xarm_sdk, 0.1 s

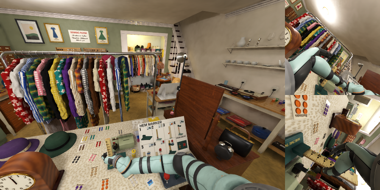R 565 -31 144, 89 -17 -42, 19 98 1, 42, tips 13 12 104, 20 66 105, 6 66 105. L 348 182 266, 21 -96 17, -92 -25 -30, 81, tips 13 10 103, 18 -89 104, 3 -89 105. Base. Camera 88 -38 779, 82 -40 -41, -43 -90 1
right.set_servo_cartesian([564.7, -31.3, 144.5, 178.4, 65.2, 167.5])
right.set_gripper_position(441)
right.move_thumb(12.6, 11.9, 104.4)
right.move_index(20.0, 66.3, 105.1)
right.move_middle(5.8, 66.4, 105.3)
left.set_servo_cartesian([347.7, 182.1, 266.0, -60.1, -70.1, 164.1])
left.set_gripper_position(850)
left.move_thumb(12.7, 10.3, 103.3)
left.move_index(17.8, -89.0, 104.3)
left.move_middle(3.4, -89.5, 105.3)
base.move(0.0, 0.0, 0.0)

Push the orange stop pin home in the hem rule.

right.set_servo_cartesian([538.4, -72.7, 143.3, 172.8, 61.3, 156.0])
right.set_gripper_position(447)
right.move_thumb(12.7, 12.1, 104.4)
right.move_index(20.0, 66.0, 105.1)
right.move_middle(5.7, 66.1, 105.2)
left.set_servo_cartesian([347.5, 181.8, 266.0, -60.4, -70.0, 164.4])
base.move(0.0, -0.1, 0.0)
